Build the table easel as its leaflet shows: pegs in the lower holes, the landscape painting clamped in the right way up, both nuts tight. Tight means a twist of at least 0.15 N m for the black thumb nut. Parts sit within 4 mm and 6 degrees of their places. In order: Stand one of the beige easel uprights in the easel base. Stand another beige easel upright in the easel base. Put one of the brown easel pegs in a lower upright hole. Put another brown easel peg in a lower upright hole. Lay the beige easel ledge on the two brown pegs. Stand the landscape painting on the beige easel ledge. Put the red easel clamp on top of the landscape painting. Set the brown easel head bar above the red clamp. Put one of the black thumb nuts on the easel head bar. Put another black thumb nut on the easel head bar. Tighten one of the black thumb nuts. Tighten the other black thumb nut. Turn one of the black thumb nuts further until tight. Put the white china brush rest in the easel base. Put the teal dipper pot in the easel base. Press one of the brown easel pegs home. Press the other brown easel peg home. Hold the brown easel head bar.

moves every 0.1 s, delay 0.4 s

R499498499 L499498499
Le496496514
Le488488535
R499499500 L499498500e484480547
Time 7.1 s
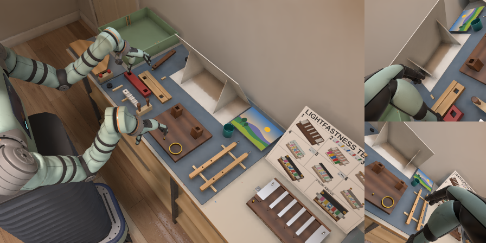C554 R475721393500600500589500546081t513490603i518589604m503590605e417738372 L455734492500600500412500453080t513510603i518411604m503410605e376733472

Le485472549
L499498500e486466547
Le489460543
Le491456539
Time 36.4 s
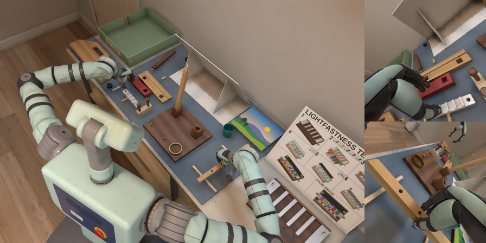C554 R542773404521596516438500579012t513528606i518552607m501551607e568743311 L440761491499600500447500415036t513485605i518437605m504436605e357716448

R482470538519500477500
R482471538519500477500
R482472538518499477500
R483474538518499477500
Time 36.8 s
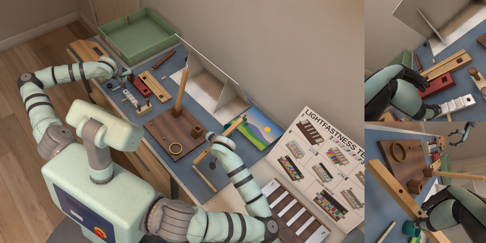C554 R535759422551576540438500579012t513528606i518552607m501551607e566748330 L440761492499600500447500415036t513485605i518437605m504436605e357716448

R485487533517500479500
R487501527514500482500
R492504514509499489500
R497502503
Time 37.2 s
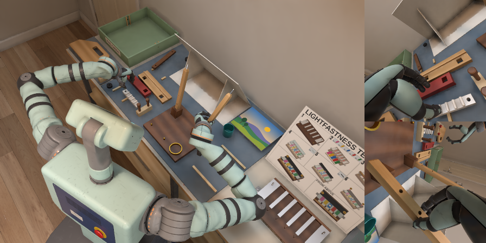C554 R529748438570546555438500578012t513528606i518552607m501551607e559752348 L440761492499600500447500415036t513485605i518437605m504436605e357716448

R500500499
hold
hold
hold
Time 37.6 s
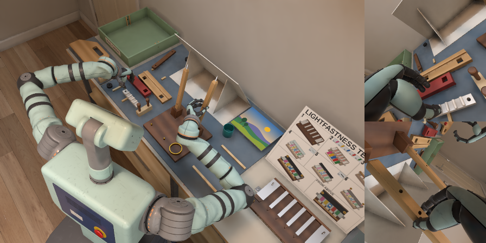C554 R525746448577521561438500579012t513528606i518552607m501551607e554756353 L440761492499600500447500415036t513485605i518437605m504436605e356716448

R500500498498501499500
R500502498497501497500
R499504498496501497500
R499505497496502497500
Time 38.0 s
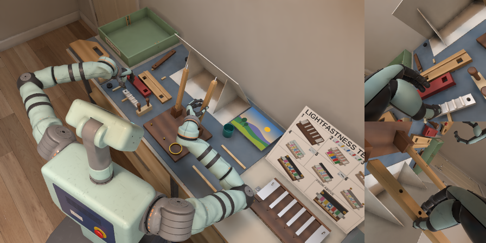C554 R525746448577521561438500578012t513528606i518552607m501551607e554756353 L440761492499600500447500415036t513485605i518437605m504436605e356716448

R498505497
R499506497
R499507497
R499508497
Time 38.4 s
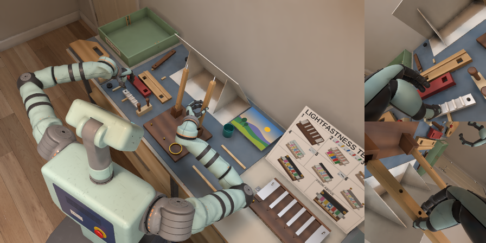C554 R525749447579521558440508580012t513528606i518552607m501551607e553756354 L440761492499600500447500415036t513485605i518437605m504436605e356716448

R498510497
R498511497
R498512497
R498511497
